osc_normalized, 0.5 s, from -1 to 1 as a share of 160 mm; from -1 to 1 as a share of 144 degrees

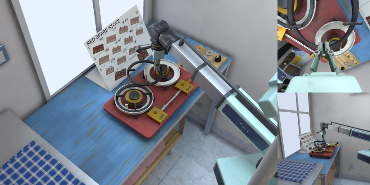R 650 383 169, -1 1 -100, 100 -4 -1, 5. Base. Camera -433 630 1241, 65 -9 -75, -14 -99 0

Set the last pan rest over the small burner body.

[0.222, -0.489, -0.100, 0.003, 0.001, 0.000, 1.00, 0.000, 0.000, 0.000]
